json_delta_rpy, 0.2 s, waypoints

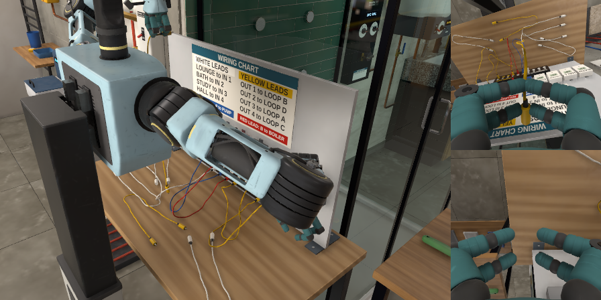R 355 -345 202, 4 0 -100, 0 100 0, 24, tips 19 -20 110, 19 20 109, -19 20 109, -19 -20 109. L 308 248 624, 4 -1 -100, 26 97 0, 0, tips 19 4 107, 19 -5 108, -19 -11 107, -19 11 107. Base. Camera -274 -810 884, 55 68 -49, 78 -63 1

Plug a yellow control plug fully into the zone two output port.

{"right": {"position": {"x": 0.0, "y": 2.0, "z": 0.7}, "rotation": {"roll": -0.2, "pitch": 0.0, "yaw": 0.0}, "thumb": {"thumb_x": 0.0, "thumb_y": -0.2, "thumb_z": -0.7}, "index": {"index_x": 0.0, "index_y": 0.5, "index_z": -0.2}, "middle": {"middle_x": 0.0, "middle_y": -0.1, "middle_z": 0.0}, "ring": {"ring_x": 0.0, "ring_y": 0.2, "ring_z": 0.0}}, "left": {"position": {"x": 0.1, "y": 2.9, "z": -0.4}, "rotation": {"roll": -0.2, "pitch": 0.0, "yaw": 0.0}, "thumb": {"thumb_x": 0.0, "thumb_y": -11.6, "thumb_z": -10.3}, "index": {"index_x": 0.0, "index_y": 17.5, "index_z": -16.9}, "middle": {"middle_x": 0.0, "middle_y": 17.8, "middle_z": -15.1}, "ring": {"ring_x": 0.0, "ring_y": -18.1, "ring_z": -15.9}}, "base": {"forward": -0.2, "left": -7.5, "turn_left": 0.0}}
